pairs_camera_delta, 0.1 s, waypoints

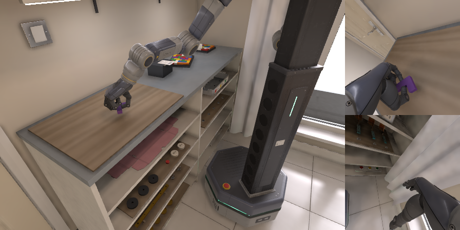R 761 -96 1343, 4 83 56, -23 -53 81, 96, tips 15 -12 123, 21 106 124, 4 106 125, -13 107 122, -28 104 102. L -213 -19 774, 4 83 56, 96 -19 22, 7, tips 18 -31 107, 19 -61 108, 7 -45 63, -10 -42 56, -22 -42 51. Base. Camera 1327, -4 -83 -56

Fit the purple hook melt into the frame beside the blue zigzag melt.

R: position x=+1 y=+0 z=+0 rotation rx=+0.2 ry=+0.3 rz=+0.2 thumb thumb_x=+0 thumb_y=+0 thumb_z=+0 | L: position x=+25 y=-45 z=+49 rotation rx=+0.5 ry=+8.5 rz=+5.4 grip=-7 thumb thumb_x=+0 thumb_y=-6 thumb_z=-3 index index_x=+1 index_y=+9 index_z=-5 middle middle_x=+0 middle_y=+0 middle_z=+0 ring ring_x=-1 ring_y=-1 ring_z=-1 little little_x=+0 little_y=-1 little_z=-1 | base forward=+0 left=+0 turn_left=+0.0
